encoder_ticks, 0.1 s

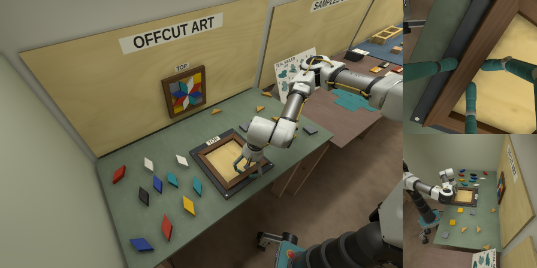R joints 76 47 -100 131 66 -84 117, 434 -138 45, 5 -5 -100, 87 -50 7, 32, tips 0 -25 199, 18 12 198, -18 12 199. Torso joints 433. Base. Camera 379 344 788, 34 -60 -73, -89 -45 -5
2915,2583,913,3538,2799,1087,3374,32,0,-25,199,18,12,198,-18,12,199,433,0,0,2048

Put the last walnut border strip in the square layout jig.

2907,2583,909,3531,2788,1093,3371,18,0,-21,198,16,10,198,-16,9,198,433,0,0,2048
